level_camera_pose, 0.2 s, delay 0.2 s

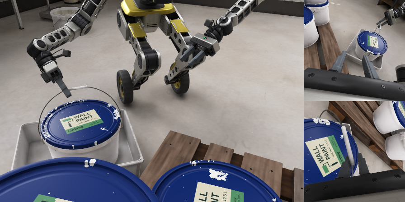R -320 532 875, 56 71 -43, 23 -63 -74, 19. L 141 420 947, -72 52 -46, -54 1 84, 44. Camera 902, 1 54 84, 100 -1 0
R420633469556571457523437426019 L535605487428552454446501584044

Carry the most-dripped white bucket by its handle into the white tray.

R424637453556571457523437426021 L541603486431552450442501581044
